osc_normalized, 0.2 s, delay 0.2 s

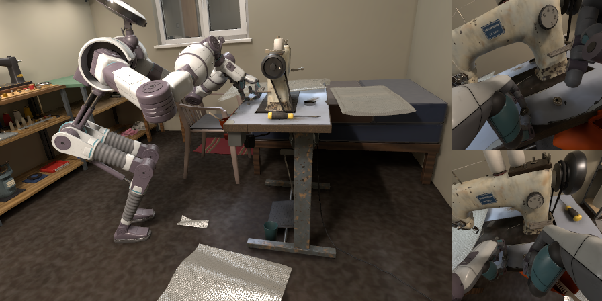R 697 -148 859, 11 64 -76, 76 -55 -35, 0, tips 30 55 100, 26 61 154, 8 55 93. L 782 -67 761, 7 -21 -98, -95 29 -13, 8, tips 25 -38 133, 26 -78 135, 9 -56 78. Base. Camera 522 -1602 1132, 6 92 -39, 99 -10 -8

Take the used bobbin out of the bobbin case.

[0.000, 0.000, 0.000, 0.000, 0.000, 0.000, 1.00, 0.000, 0.000, 0.000, 0.000, 0.000, 0.000, 0.000, 0.000, 0.000, 0.000, 0.000, 0.000, 0.000, 0.000, 0.000, 0.84, 0.000, 0.000, 0.000, -0.001, -0.006, -0.006, 0.000, 0.000, 0.000, 0.000, 0.000, 0.000]
